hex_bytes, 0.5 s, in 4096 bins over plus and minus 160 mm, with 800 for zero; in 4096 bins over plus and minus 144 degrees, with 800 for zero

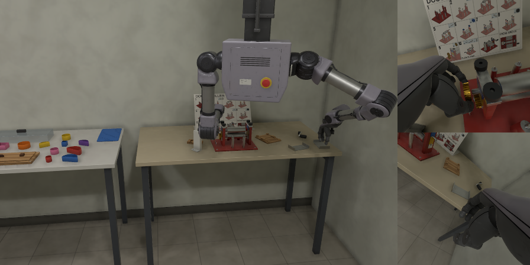R 703 665 1710, 0 100 0, -12 0 99, 36, tips 15 21 125, 23 72 126, 5 72 125, -11 40 66, -27 38 59. L 117 709 2017, 40 91 8, 30 -5 -95, 21, tips 14 -22 124, 23 -70 125, 5 -44 63, -12 -42 56, -28 -40 51. Base. Camera 822, 0 34 94, 100 0 0

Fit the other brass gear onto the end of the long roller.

800800800800800800A0C80080080080080080080080080080080080080080080085A812828800800800F19800800800800800800800800800800800800800800800800800800
